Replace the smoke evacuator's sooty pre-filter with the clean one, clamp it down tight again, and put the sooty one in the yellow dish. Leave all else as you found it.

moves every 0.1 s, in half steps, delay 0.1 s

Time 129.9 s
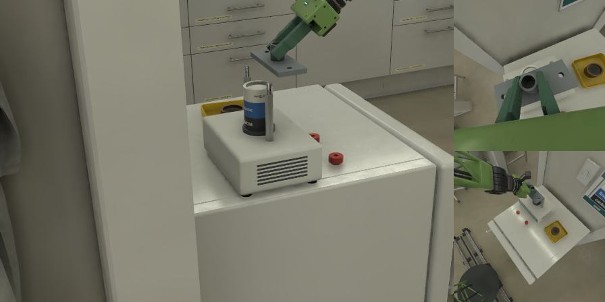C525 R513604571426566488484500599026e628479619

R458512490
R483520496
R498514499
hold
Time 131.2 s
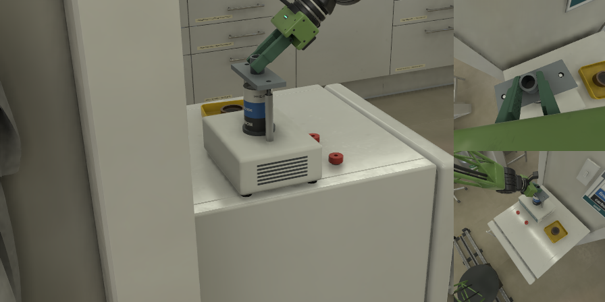C525 R507610570426566487483500599026e622484617

R500510500
R500520500
R500522500
R500514500
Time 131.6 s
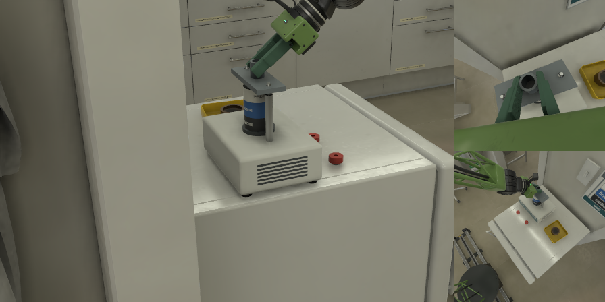C525 R507613570426566487483500599026e621485617

R500508500
R500504500502500499500
hold
hold
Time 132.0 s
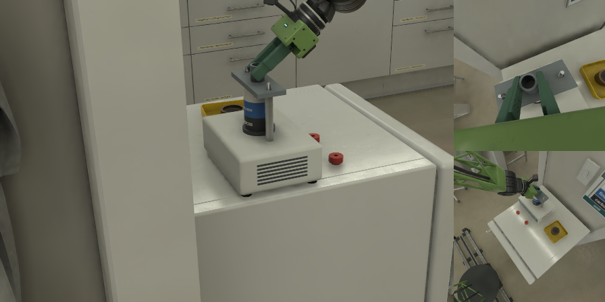C525 R507614570426566487483500599026e620486616

R500502500500500500515
hold
hold
hold
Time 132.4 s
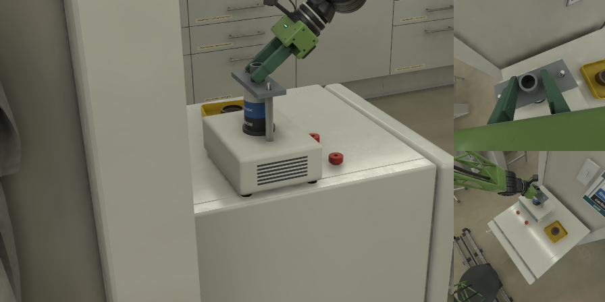C525 R507615570426566487483500599042e620486616

R502498501
R517486504
R533472506
R549464512501502498500
R554472519500504494500
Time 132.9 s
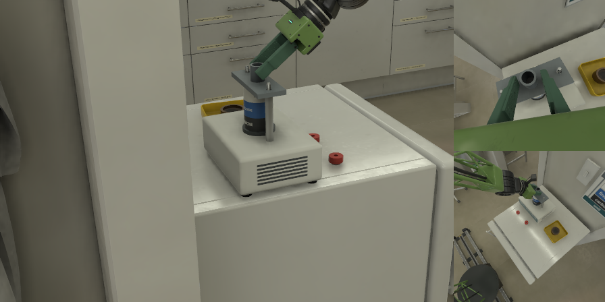C525 R511612570426566487483500599042e623483617

R553502530502508485500
R545532538503512479500
R537550538502514477500
R532550537502514477500
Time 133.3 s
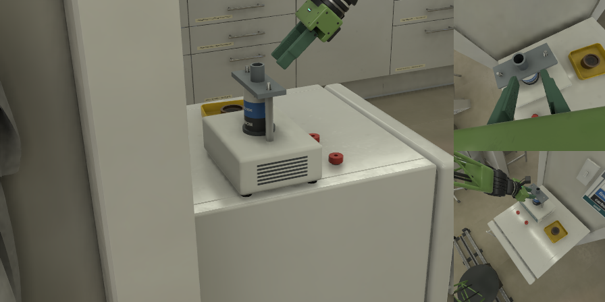C525 R521611576432572492489500599042e629478620

R529548534502514477503
R529552532502512475500
R529552532500512475500
R529552532500514475500
